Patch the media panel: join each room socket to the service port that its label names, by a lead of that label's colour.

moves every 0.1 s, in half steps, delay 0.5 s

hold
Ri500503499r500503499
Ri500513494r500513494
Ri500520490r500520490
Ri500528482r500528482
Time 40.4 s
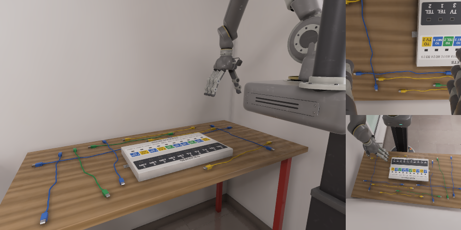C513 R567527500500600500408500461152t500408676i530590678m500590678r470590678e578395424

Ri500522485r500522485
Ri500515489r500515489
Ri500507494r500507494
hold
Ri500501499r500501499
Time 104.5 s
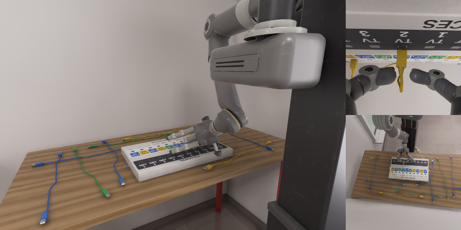C513 R524580461461558572411497454019t500478657i530625657m500520660r470625656e549458466

R501502504t500505500m500496500
Rt500504500m500496500
Rt500503500m500496500
Rt500500499i500499501m500498499r500499501
R500504500t500506496i500496504m500489494r500496503
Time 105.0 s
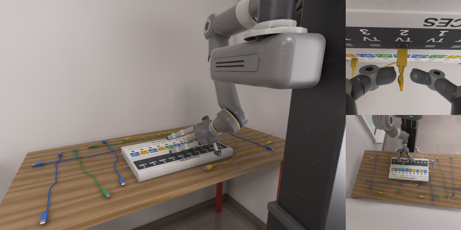C513 R524581462461557572411497454014t500480658i530625657m500518660r470625656e549458466

R499512498t500501499i500499501m500497499r500499501
R497516500t500505497i500497502m500492496r500497502
R497520502t500506497i500494505m500491496r500492506
R498524504t500507497i500491507m500490496r500493506
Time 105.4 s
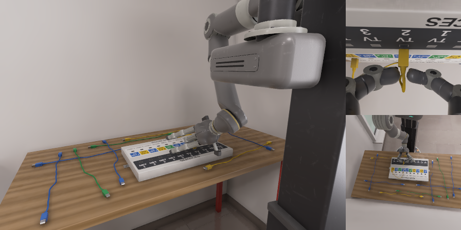C513 R524581462461557572411496454007t500484658i530625657m500513660r470625657e549458466

R497524502i500493506r500492506
R499518498i500495504r500492506
Ri500495503r500492506
Rt500506499m500492497r500492505
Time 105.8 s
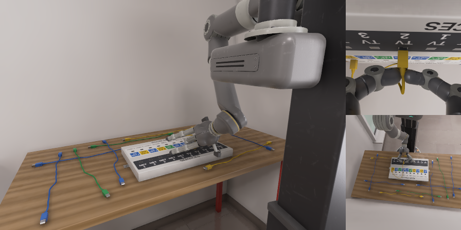C513 R524582462460557572411497454001t500485655i530618662m500510656r470620660e548460466

Rt500505499i500495504r500492505
Rr500495503
R502510499t500502500i500498501m500497499r500503498
R502502499t500495502i500502499m500505502r500514491
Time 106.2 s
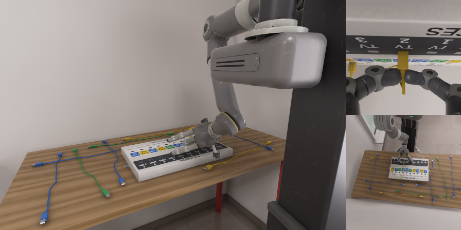C513 R523584463460557572412497454001t500486655i530613667m500510657r470611668e547460466

R500500500t500491503i500510492m500511503r500519486
Rt500490503i500511491m500512503r500516488
Rt500493502i500510492
R502498499t500497500i500506495m500504501
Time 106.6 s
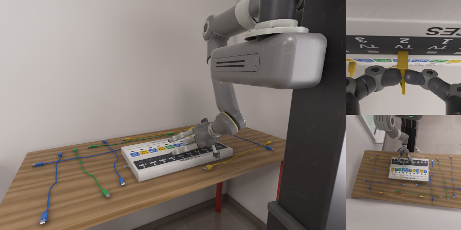C513 R523583463460558571411496454001t500486655i530612667m500510657r470604672e547460466

R504492495m500501500
R504488492
R504492495
hold
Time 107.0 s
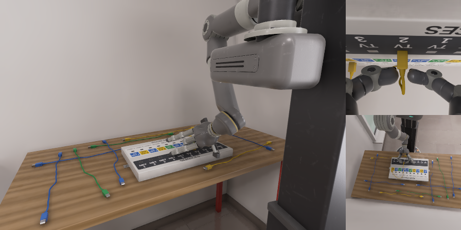C513 R523583463461558572411496454019t500478658i530620661m500520660r470622660e547460466

hold
hold
R498482501
R495460506501500502500
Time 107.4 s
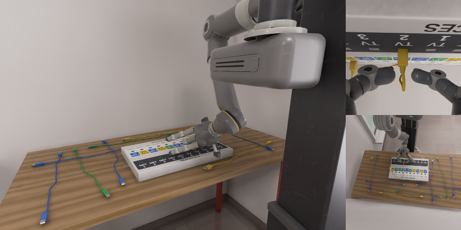C513 R524582462461557572411497454022t500476658i530625657m500522660r470625657e548459466

R483434520504502505500
R467418537506504508500
R449418555502514513500
R432428566497526517500
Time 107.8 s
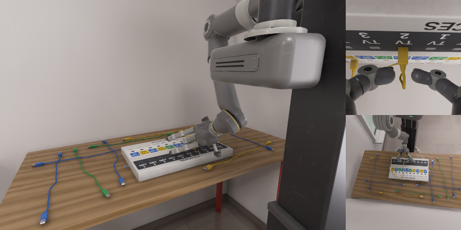C513 R524580462461557572411496454022t500476658i530625657m500522660r470625657e548458466

R418440573490534520500
R411454571483540525500e489426471
R409464565479544528500e495444476
R412470555474546532500e496458481
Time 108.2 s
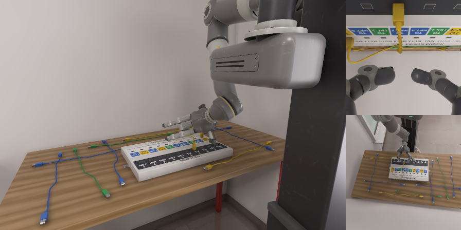C513 R517564469461553575409492459022t500476658i530625657m500522660r470625657e548440464

R416474545471546534500e499468486
R422480533468546534500e500478490
R429486525467544532500e504486495
R435488516465542533500e510494500
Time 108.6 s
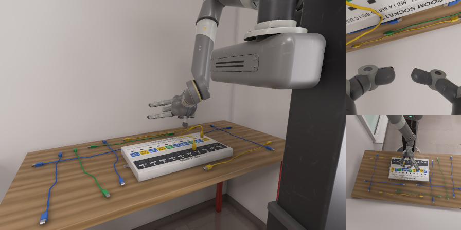C513 R496553487476557578405469494022t500476658i530625657m500522660r470625657e545424458

R442490508465542533500
R446490500464540532500
R448492491461540531500
R454494484461540531500e518510511
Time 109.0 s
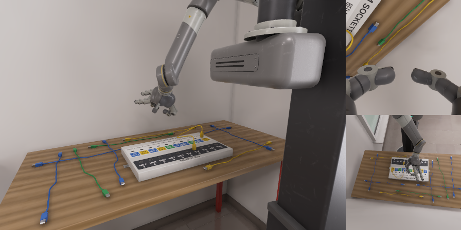C513 R480549493487571569421450536022t500476658i530625657m500522660r470625657e544419455

R459496475459540528500e522514513
R467498465456540525500e522516513
R472498451454538519500e524520515
R479500441452536516500e523524518
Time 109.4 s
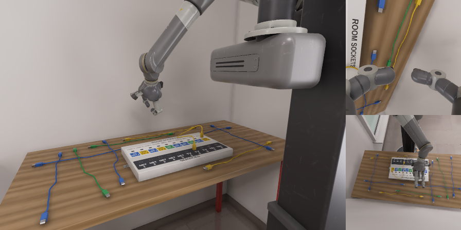C513 R467548492487585551451450571022t500476658i530625657m500522660r470625657e546418455

R489504441456534511500e524530519
R496506448459528505500e523532518
R501508464470518503500
R504506482483510500500
